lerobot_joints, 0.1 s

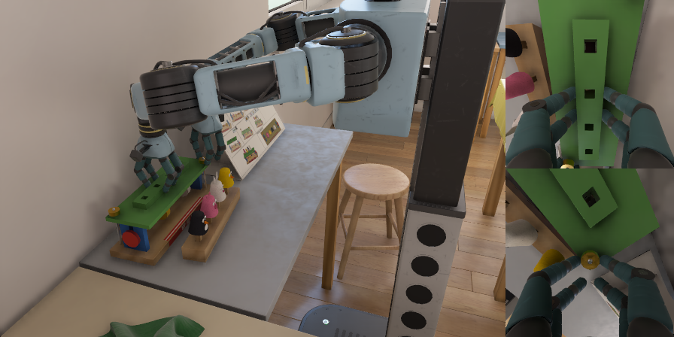R joints 81 14 -100 82 -97 77 -78, 471 -11 119, 0 0 -100, 84 -54 0, 24, tips 18 -20 131, 19 21 131, -19 14 131, -19 -13 131. L joints 84 34 -102 84 -93 74 54, 518 158 119, 0 0 -100, 100 5 0, 29, tips 19 22 130, 19 -22 130, -19 -23 131, -19 22 130. Torso joints 728. Base. Camera -39 902 631, 34 -81 -47, -93 -37 -3
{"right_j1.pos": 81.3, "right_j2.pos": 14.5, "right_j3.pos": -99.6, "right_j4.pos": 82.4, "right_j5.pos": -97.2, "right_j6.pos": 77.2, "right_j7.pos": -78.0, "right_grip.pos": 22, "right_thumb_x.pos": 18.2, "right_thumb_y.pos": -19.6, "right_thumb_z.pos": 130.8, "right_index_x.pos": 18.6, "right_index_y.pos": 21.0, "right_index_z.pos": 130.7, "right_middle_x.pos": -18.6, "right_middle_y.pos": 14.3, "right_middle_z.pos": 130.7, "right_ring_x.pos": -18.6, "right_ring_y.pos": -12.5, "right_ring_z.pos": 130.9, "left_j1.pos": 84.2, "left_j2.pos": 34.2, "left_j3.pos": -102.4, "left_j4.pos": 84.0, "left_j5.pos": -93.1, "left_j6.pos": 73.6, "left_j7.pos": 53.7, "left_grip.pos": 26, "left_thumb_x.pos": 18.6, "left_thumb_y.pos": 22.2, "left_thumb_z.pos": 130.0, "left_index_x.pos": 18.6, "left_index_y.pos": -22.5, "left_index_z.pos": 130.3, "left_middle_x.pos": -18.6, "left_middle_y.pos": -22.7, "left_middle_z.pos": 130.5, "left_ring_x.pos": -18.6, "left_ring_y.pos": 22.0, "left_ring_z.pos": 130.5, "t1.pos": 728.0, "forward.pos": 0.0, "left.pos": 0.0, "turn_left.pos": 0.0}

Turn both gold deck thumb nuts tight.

{"right_j1.pos": 81.3, "right_j2.pos": 14.4, "right_j3.pos": -99.6, "right_j4.pos": 82.1, "right_j5.pos": -97.1, "right_j6.pos": 77.2, "right_j7.pos": -78.2, "right_grip.pos": 22, "right_thumb_x.pos": 19.2, "right_thumb_y.pos": -19.6, "right_thumb_z.pos": 130.8, "right_index_x.pos": 18.6, "right_index_y.pos": 22.0, "right_index_z.pos": 130.7, "right_middle_x.pos": -18.6, "right_middle_y.pos": 10.4, "right_middle_z.pos": 130.7, "right_ring_x.pos": -18.6, "right_ring_y.pos": -7.5, "right_ring_z.pos": 130.9, "left_j1.pos": 83.8, "left_j2.pos": 34.0, "left_j3.pos": -102.8, "left_j4.pos": 83.7, "left_j5.pos": -93.8, "left_j6.pos": 73.1, "left_j7.pos": 54.0, "left_grip.pos": 12, "left_thumb_x.pos": 18.5, "left_thumb_y.pos": -11.8, "left_thumb_z.pos": 112.0, "left_index_x.pos": 17.6, "left_index_y.pos": 25.5, "left_index_z.pos": 94.3, "left_middle_x.pos": -19.6, "left_middle_y.pos": 26.3, "left_middle_z.pos": 93.6, "left_ring_x.pos": -19.6, "left_ring_y.pos": -26.0, "left_ring_z.pos": 94.5, "t1.pos": 727.6, "forward.pos": 0.0, "left.pos": 0.0, "turn_left.pos": 0.0}
